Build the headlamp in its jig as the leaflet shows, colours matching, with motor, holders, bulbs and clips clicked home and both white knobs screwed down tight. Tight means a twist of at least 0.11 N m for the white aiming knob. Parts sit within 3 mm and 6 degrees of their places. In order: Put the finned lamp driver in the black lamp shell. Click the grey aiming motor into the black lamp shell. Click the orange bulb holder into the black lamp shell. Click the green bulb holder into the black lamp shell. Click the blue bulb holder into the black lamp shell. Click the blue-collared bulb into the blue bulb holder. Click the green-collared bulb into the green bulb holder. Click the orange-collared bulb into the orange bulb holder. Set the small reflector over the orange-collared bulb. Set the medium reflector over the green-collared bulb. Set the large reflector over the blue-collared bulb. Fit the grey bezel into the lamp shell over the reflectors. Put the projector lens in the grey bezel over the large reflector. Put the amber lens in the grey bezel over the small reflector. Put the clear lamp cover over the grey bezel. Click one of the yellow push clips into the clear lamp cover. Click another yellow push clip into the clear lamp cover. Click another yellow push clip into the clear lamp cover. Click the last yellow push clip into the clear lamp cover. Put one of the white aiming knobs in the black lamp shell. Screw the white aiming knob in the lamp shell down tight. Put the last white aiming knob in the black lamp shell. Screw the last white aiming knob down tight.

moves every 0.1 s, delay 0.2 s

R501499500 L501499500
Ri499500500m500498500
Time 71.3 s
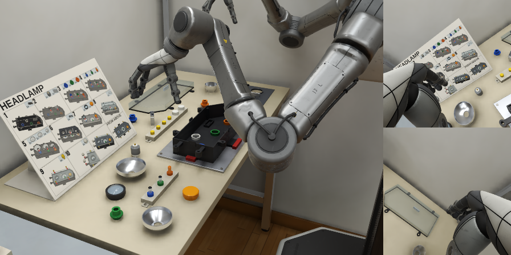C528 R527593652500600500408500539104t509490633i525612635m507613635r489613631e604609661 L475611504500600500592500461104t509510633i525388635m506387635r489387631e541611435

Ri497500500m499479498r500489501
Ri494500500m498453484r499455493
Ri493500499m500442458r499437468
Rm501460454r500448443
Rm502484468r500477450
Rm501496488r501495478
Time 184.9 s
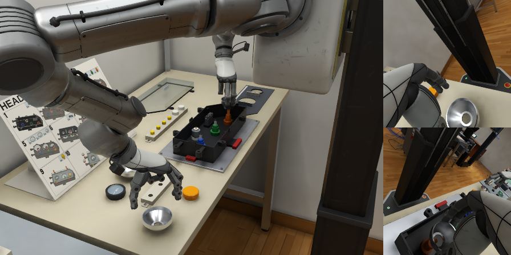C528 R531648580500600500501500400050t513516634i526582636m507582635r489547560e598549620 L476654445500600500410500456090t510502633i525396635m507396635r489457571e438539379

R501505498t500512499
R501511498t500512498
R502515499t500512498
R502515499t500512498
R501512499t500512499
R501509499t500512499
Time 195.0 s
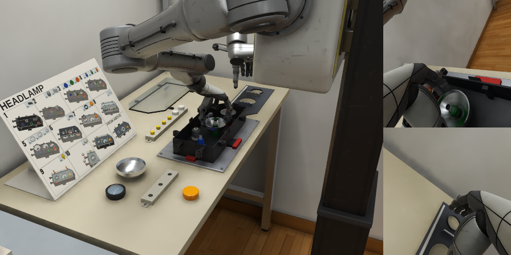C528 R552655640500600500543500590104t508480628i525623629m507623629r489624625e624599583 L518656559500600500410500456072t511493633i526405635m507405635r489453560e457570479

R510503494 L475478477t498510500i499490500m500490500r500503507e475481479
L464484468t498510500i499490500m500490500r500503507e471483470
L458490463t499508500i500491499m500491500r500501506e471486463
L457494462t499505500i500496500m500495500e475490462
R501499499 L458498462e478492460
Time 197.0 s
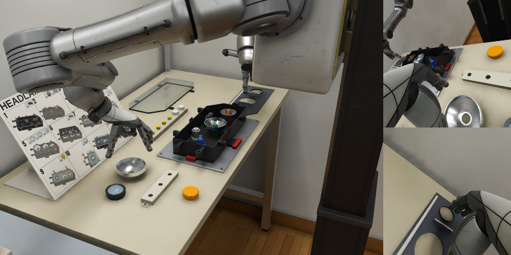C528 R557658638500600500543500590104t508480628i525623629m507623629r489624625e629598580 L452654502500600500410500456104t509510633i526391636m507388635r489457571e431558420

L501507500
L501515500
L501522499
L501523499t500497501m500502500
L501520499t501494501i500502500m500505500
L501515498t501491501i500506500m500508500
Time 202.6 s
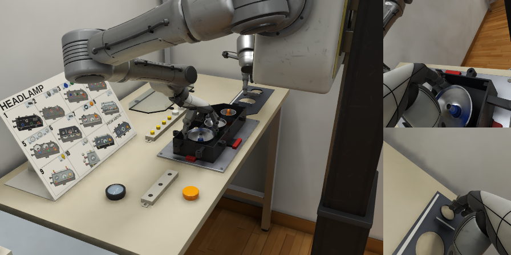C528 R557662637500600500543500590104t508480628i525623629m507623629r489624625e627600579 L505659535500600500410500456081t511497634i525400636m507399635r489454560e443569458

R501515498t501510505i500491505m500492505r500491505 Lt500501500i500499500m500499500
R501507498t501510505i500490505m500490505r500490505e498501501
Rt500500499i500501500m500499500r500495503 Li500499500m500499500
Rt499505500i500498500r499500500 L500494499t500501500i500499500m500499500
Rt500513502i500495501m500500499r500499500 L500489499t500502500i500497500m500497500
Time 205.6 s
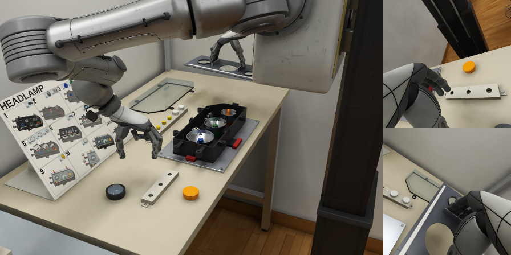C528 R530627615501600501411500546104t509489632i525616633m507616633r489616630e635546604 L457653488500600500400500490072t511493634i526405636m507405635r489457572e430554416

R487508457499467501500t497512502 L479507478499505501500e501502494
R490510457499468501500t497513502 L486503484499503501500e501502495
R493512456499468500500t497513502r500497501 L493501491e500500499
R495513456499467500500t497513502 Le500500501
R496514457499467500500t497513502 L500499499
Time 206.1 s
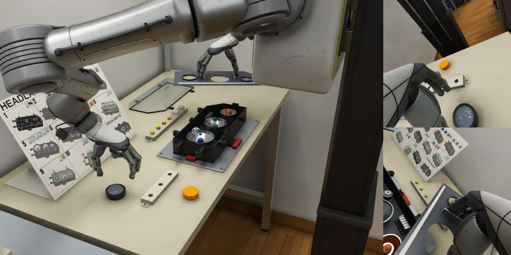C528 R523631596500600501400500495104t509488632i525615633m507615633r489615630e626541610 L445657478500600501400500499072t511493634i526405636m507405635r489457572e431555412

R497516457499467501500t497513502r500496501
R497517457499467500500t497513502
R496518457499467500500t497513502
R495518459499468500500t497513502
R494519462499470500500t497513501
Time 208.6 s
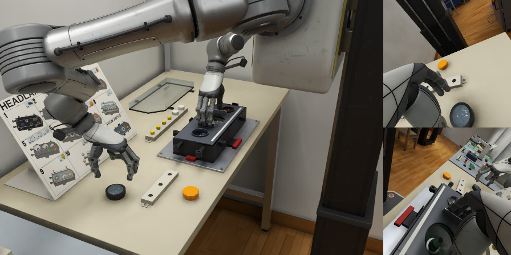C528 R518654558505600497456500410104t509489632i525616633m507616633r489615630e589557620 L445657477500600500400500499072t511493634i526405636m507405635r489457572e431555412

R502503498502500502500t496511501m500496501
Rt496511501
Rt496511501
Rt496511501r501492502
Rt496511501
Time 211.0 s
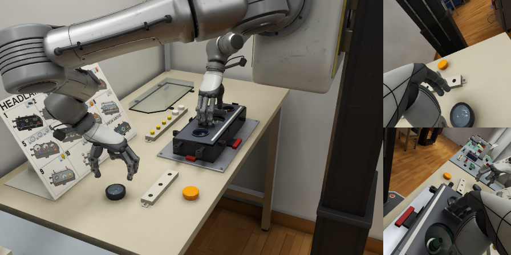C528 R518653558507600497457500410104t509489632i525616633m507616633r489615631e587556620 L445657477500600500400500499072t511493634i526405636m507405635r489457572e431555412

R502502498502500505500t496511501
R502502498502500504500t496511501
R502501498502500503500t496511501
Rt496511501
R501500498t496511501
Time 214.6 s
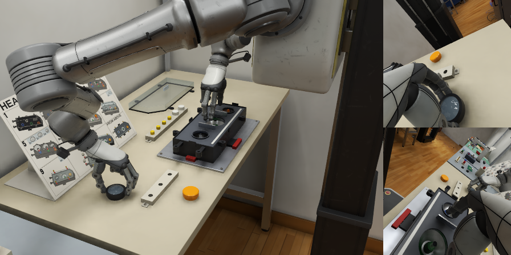C528 R518647558500600500457500410104t509491633i525610636m507612635r489543573e592553620 L445669477500600500400500499049t513482634i526416636m507417636r489453560e433564415

R487495525500513500500t502510500i500492499m500490500 L508475506t500489499
R483495533501517501500t502509500m500489500 L515469513t500489499
R480496541501520500500t502509500i500495499m500489500 L524467521t500489498m500505498
R478496545500522500500t502510500i500493500m500489500 L531469528t500489498e496487517
R476497547500523501500t502510500i500490500m500489500 L536473532t500489499e497490525
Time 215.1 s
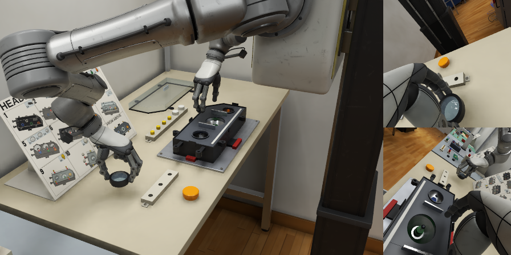C528 R511646572500600500436500423076t511507634i525599635m507597635r489544571e594549621 L450657482499600500400499499049t513482634i526417636m507417635r489453560e431556415

R475499547501524501500t502510500i500489500m500489500 L538477534t500489499e498492530
R475501547501524501500t502510500i500489500m500489500 L539480535t500489499e500496532
R476502547501524500500t501509500i500490500m500490500 L540483536t500488498e502499535
R476502547501524500500t501509500i500490500m500490500 L540486536t500488498m500505499e504500536
R476503546501524501500t501509500i500489500m500495500 L541488536t500488498e506501538
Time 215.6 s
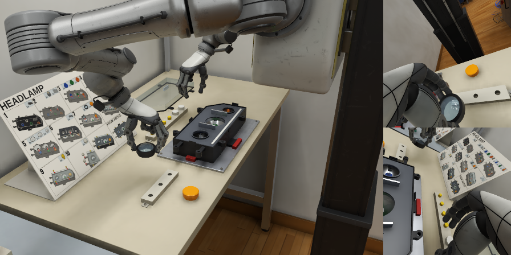C528 R498646597500600499410500456043t514522634i525583635m507579635r489544571e595551620 L469646501499600500400499499049t513482634i526417636m507417635r489453560e430552430

R476504546501523501500t500502500i500490500m500495500 L541491536t499489498
R476505546502523501500t500503500i500495500m500495500 L541494536t499489499
R475504546502524500500t500501500i500499500m500499500 L541498536t499489499
R475504546502524500500t501507499i500498499m500498499r500500499 L540502536t499489499e518510543
R475504546501524501500t500502500i500499500m500499500r500499500 L537507533t499488498e520511541
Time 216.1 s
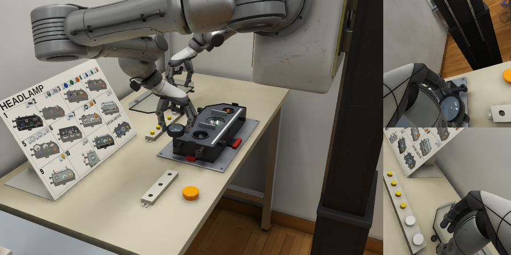C528 R485648622500600499400500496026t515529634i525571635m507571635r489544571e590561618 L490642520500600499400500499049t513482634i526417636m507417635r489453560e435554451

R476504546501524501500t500501500i500499500m500498500r501500500 L533510528t499488498e520513535
R478504541502522500500t500504499i500497500m500496499r500500498 L524511520t499488498e517514525
R480502535502519500500t500501500i500499500m500499500r500501500 L516509513t499489498
R485501526502514500500t500499500m500501500r500500501 L507505505t499489498
R490500518502510500500 Lt499489499
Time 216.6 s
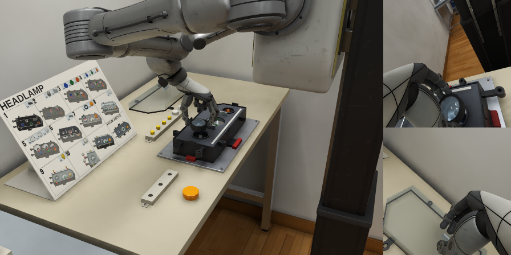C528 R473651644500600499406501535018t516534634i525568635m507568635r489544570e579573615 L505647534500600499400500499049t513482634i526417636m507417635r489453560e444560467

R495499508i500501500 Lt499489499
Lt499489499
Lt499488498
Lt499488498
Lt499488498
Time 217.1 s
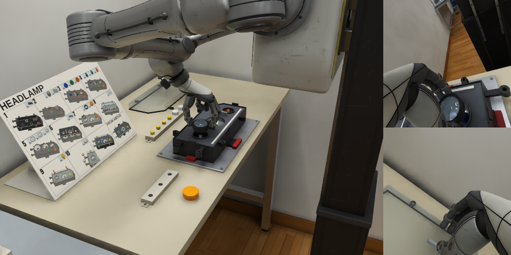C528 R470651650500600500410500543022t516532634i525569635m507570635r490543572e575575614 L505648535500600500400500499049t513482634i526417636m507417635r489453560e444560467

Lt499489499
Lt499489499
R500498498 Lt499489499
Lt499488498
R500498498 Lt499488498
Lt499488498
Lt499489498
L501500499t499489498
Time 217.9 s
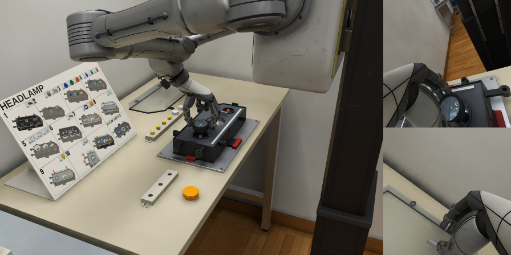C528 R470651649500600500410500543022t516532634i525570635m507570635r490543572e575575614 L505648535500600500400500499049t513482634i526417636m507417635r489453560e444560467

L501503499t499489499
L500505498t499489499
L500506498t499489499
L500506498t499488498
L501507498t499488498
L501508498t498488498
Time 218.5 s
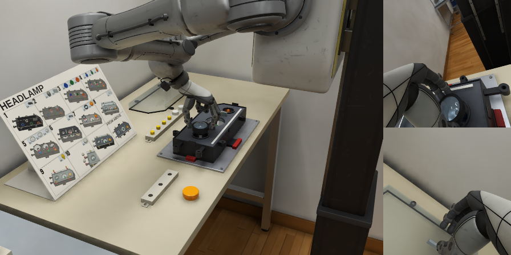C528 R470651649500600500410500543022t516532634i525570635m507570635r490543572e575575614 L505650535500600500400500499049t513482634i526417636m507417635r489453560e445562467

L500507499t498489499
L500505499t498489499
Lt498489499
Lt498488498i500506499m500504500
Lt498488498
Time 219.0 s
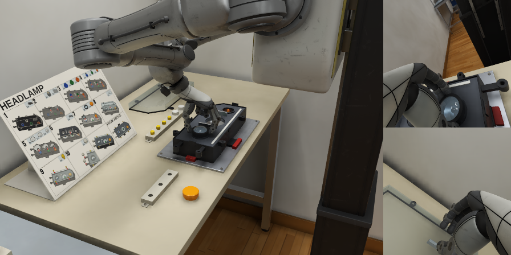C528 R470651649500600500410500543022t516532634i525570635m507570635r490543572e575575614 L505654535500600500400500499049t513482634i526417636m507417635r489453560e446565467

Lt498488498
Lt499495499i499503499m500503499
Lt500501500i499500500m500500499
hold
Lt500501500i500499500m500499500
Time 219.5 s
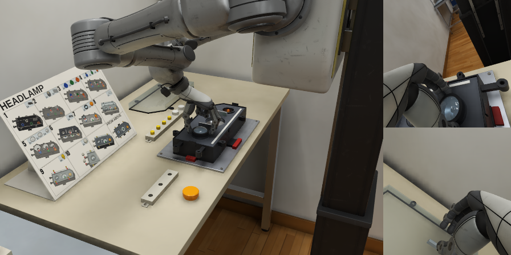C528 R470651649500600500410500543022t516532634i525570635m507570635r490543572e575575614 L505654535500600500400500499050t513483634i526416635m507417635r489453560e446565467

Li500499500m500499500
Lt500501500i500498500m500498500
Lt499504500i500495500m500495500
Li500495500r500502505
Lr500503507
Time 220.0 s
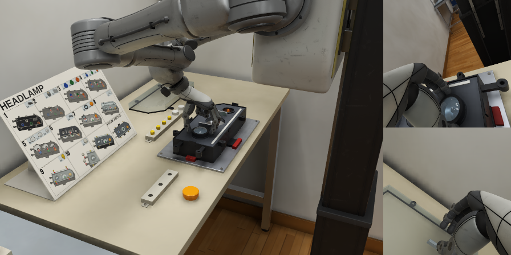C528 R470651649500600500410500543022t516532634i525570635m507570635r490543572e575575614 L505654535500600500400500499054t513485634i526414636m507414635r489453560e446565467

Lr500503507
Lr500501506
hold
hold
Lr500500501
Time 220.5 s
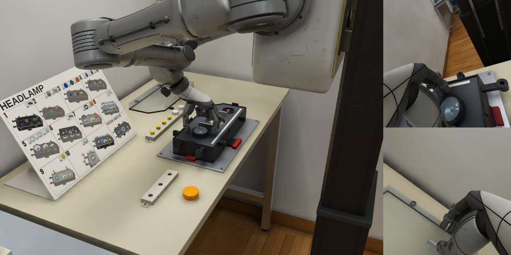C528 R470651649500600500410500543022t516532634i525570635m507570635r490543572e575575614 L505654535500600500400500499062t512488634i526410635m507410635r489457570e446565467

L501495498
L501487498
L500482494500502500500t500499500i500501500
L498482486500504500500e492486495
L497486473500506500500e488487487
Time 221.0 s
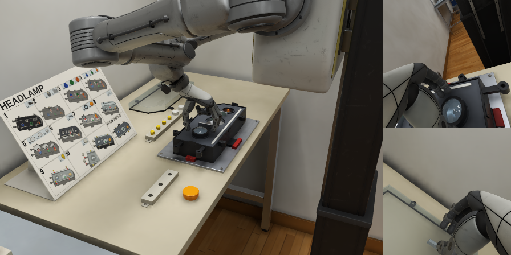C528 R470651649500600500410500543022t516532634i525570635m507570635r490543572e575575614 L505651534500600500400500499062t512488634i526410635m507410635r489457571e445563467

L495493460500508500500e485490478
L494499450500510500500e485495472
L493502446500511500500e486496470
L493505445499512500500e488498470
L493508445499512500500e490498472
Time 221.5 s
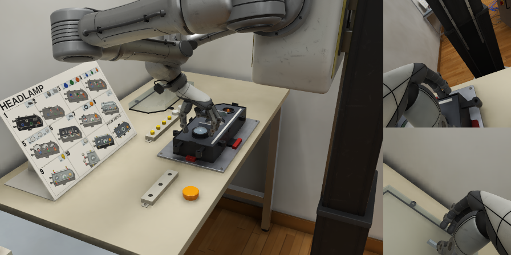C528 R470651649500600500410500543022t516532634i525570635m507570635r490543572e575575614 L502647514500600501401500515061t512488634i526411636m507410635r489457571e437557455

L493510445499511500500e491499471
L493512446499511500500e492500470
L494514449499511500500e495502475
L494515455499510500500
L496514463499508500500
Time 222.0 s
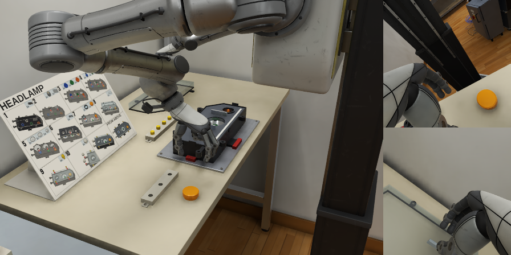C528 R470651649500600500410500543022t516532634i525570635m507570635r490543572e575575614 L498652487500600501406500534061t512488634i526411636m507410635r489457571e432556439

L497511473500506500500
L499507484500504500500
hold
L500500498
hold
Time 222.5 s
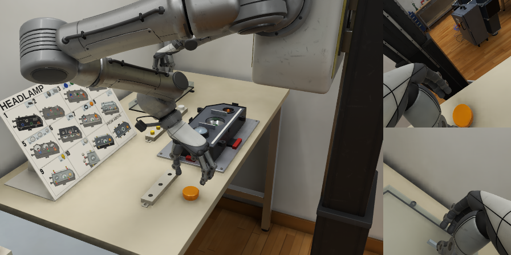C528 R470651649500600500410500543022t516532634i525570635m507570635r490543572e575575614 L497657475500600501410500543061t512488634i526411636m507410635r489457571e432558433

hold
L500508498
L501516498
L501522499
L500523500t500499500i500502500m500501500
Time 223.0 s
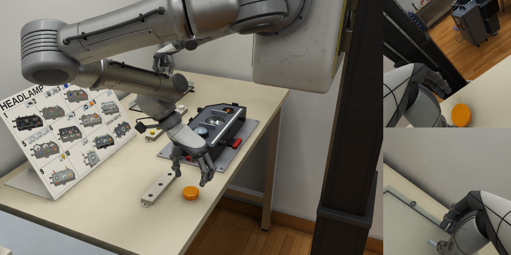C528 R470651649500600500410500543022t516532634i525570635m507570635r490543572e575575614 L497661475500600500410500543061t512488634i526411636m507410635r489457571e433560433

L501520499t501495500i500505500m500505500
L501515499t501492500i500508500m500508500
L501508498t502490500i500510500m500510500
Li500503500
L500500499i500502500m500502500
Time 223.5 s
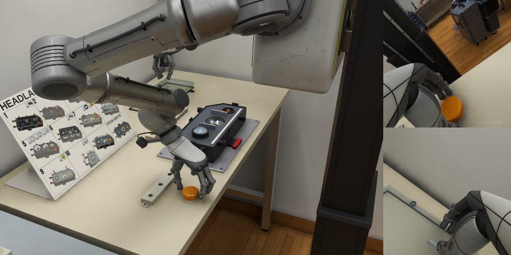C528 R470651649500600500410500543022t516532634i525570635m507570635r490543572e575575614 L497670475500600500410500543046t513480634i526419636m507418635r489457571e435567434

Lt500493498i499504499m500502499r500500497
Lt500490498i499506499m499504499
Lt500491498r500500497
Lt500490499i500507499m500506499r500500497
Lt500490499r500500497
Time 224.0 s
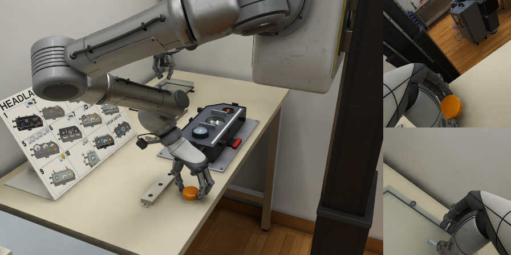C528 R470651649500600500410500543022t516532634i525570635m507570635r490543572e575575614 L497670475500600500410500543040t514477634i525421635m507421635r489457568e435567434

L501498499t500490498r500500497
L501492499t500489498r500499497
L501484501500498500500t500489498r500499497e496488502
L503476508500495500500t500489498r500499497
L506472516500491500500t500489498
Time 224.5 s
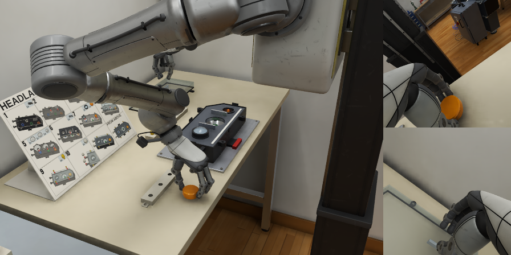C528 R470651649500600500410500543022t516532634i525570635m507570635r490543572e575575614 L497667476500600500409500542039t514477634i526422635m507422635r489456563e434565434

L510469527500489500500t500489498r500499498
L513469535500487500500t500489498
L515470542500486500500t500489498r499498499
L516473544500485500500t500489498e503493525
L516477545500486499500t500489498e505494528
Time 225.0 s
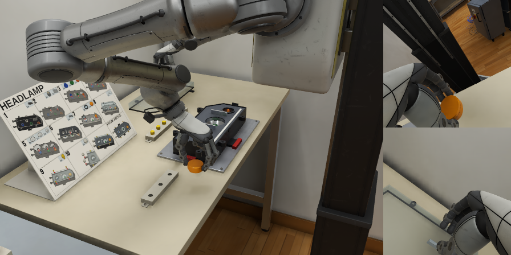C528 R470651649500600500410500543022t516532634i525570635m507570635r490543572e575575614 L502652491499600500403500523039t514477634i526422635m507422635r489454560e433559440

L516479546501486499500t500489498
L517480547501486500500t500489498
L517482547501485500500t500489498
L517485548501485500500t500489498
L517487548501486500500t500489498e513500530
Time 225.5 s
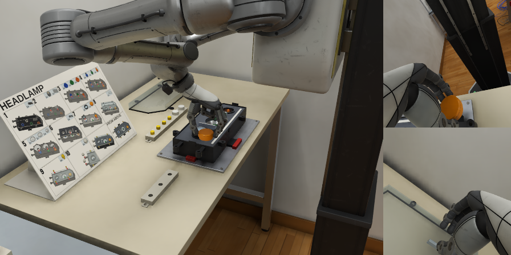C528 R470651649500600500410500543022t516532634i525570635m507570635r490543572e575575614 L510641516500600499400500498039t514477634i526422635m507422635r488453560e437557454

L517489550501486500500t500489498e516502532
L517491550501486500500t500489498e518503532
L517495550501485500500t500489498e520505531
L517497550502485500500t500489498
L517501550502486501500t500489498
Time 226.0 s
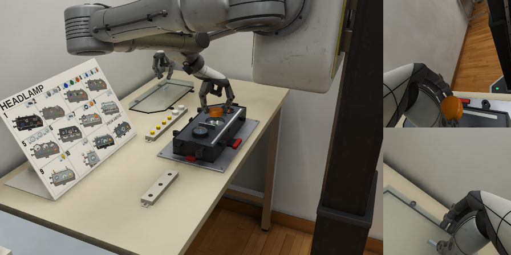C528 R470651649500600500410500543022t516532634i525570635m507570635r490543572e575575614 L519636542500600498404500472039t514477634i526422635m507422635r488453560e445557471

L517505549502486501500t500489498
L517510549502486501500t500489498
L516515547502486500500t500489498
L515519541502487500500t500489498e533516524
L512521533501488501500t500489498
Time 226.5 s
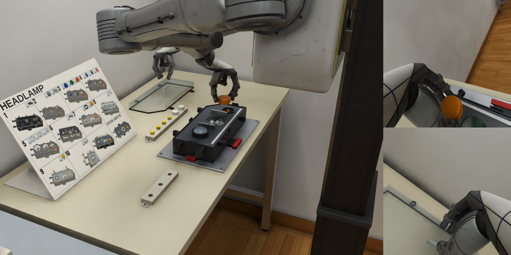C528 R470651649500600500410500543022t516532634i525570635m507570635r490543572e575575614 L527640568501600499414500449039t514477634i526422635m507422635r488453560e460564486

L508518523501491501500t500489498
L505514515502494501500t500489498
L502508506502497501500t500489498
L500503501t500489498
Lt500489498
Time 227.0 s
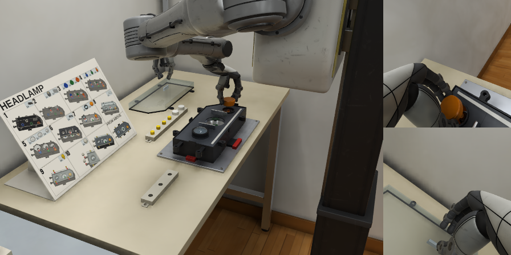C528 R470651649500600500410500543022t516532634i525570635m507570635r490543572e575575614 L531648580500600499422500438039t514477634i526422635m507422635r488453560e471569493

Lt500489498
Lt500489498
Lt499489498
Lt499489498
Lt499489498
R501498499 Lt499489498
Lt499489498
L501499498t499489498
R501499498 Lt499489498
L501500498t499489498
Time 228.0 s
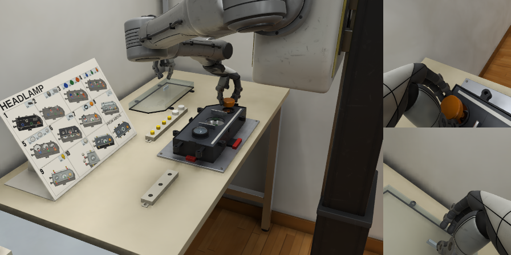C528 R470651650500600500410500543022t516532634i525570635m507570635r490543572e575575614 L531648580500600500422500438039t514477634i526422635m507422635r488453560e471569492

L501503498t499489498
L501505498t499489498
L501505498t499489498
L501506498t499489498
L501508498t499489498
L501508498t499489498
